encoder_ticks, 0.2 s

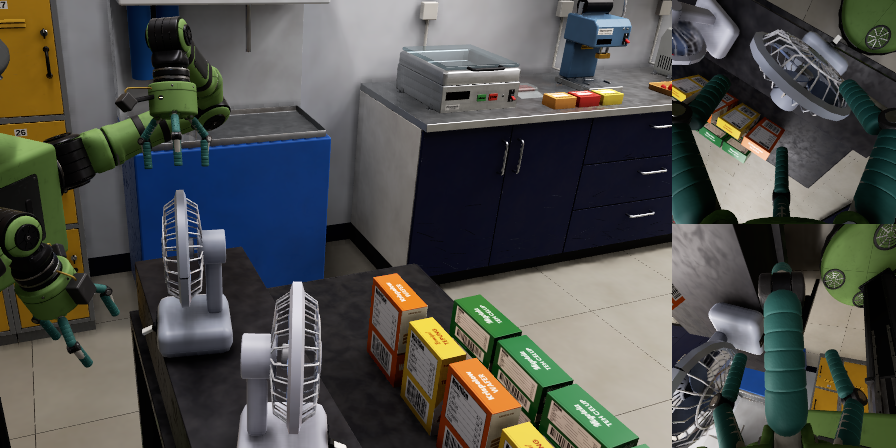R joints 83 51 -64 136 -85 87 -75, 363 -94 1057, 15 34 -93, -31 -87 -37, 100. L joints 110 54 -54 115 -60 106 -9, 364 169 1254, 24 -32 -92, -97 -15 -21, 102. Torso joints 736. Camera 1029 -777 1716, -32 84 -44, 92 38 5
2992,2633,1321,3595,1078,3034,1190,100,3304,2660,1428,3355,1360,3257,1948,102,736

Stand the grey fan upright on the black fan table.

2994,2630,1320,3596,1078,3035,1195,100,3317,2640,1403,3335,1361,3252,1926,102,735
